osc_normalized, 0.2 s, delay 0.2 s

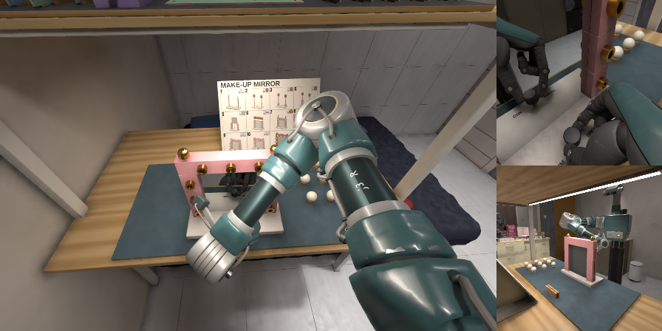R 429 -82 66, 56 12 -82, 21 -98 0, 10, tips 16 27 124, 16 59 125, 6 45 62, -10 43 56, -22 42 51. Base. Head -17 45. Camera 131 -27 592, 68 -21 -71, -29 -96 0

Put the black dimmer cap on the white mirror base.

[0.000, 0.000, 0.000, 0.000, 0.000, 0.000, 1.00, 0.000, 0.000, 0.000, 0.000, 0.000, 0.000, 0.000, 0.000, 0.000, 0.000, 0.000, 0.000, 0.000, 0.000, 0.000, 0.000, 0.000, 0.000, 0.000, 0.000]
